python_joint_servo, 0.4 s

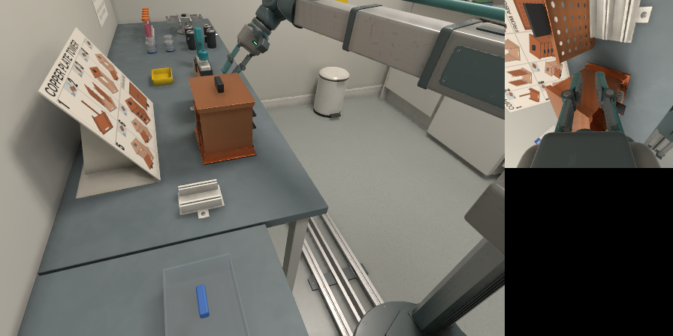R joints 73 91 162 156 38 -80 14, 422 -742 151, 64 1 -77, -77 0 -64, 20. Torso joints 629. Base. Camera 583 58 480, -21 -72 -66, -96 28 0
arm.servo_j([1.275, 1.581, 0.162, 0.156, 0.672, -1.401, 0.236])
arm.gripper.move(0.020)
torso.move(0.629)
base.move(0.000, 0.000, 0.000)

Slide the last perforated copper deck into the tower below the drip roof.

arm.servo_j([1.118, 1.676, 0.218, 0.212, 0.198, -1.577, 0.468])
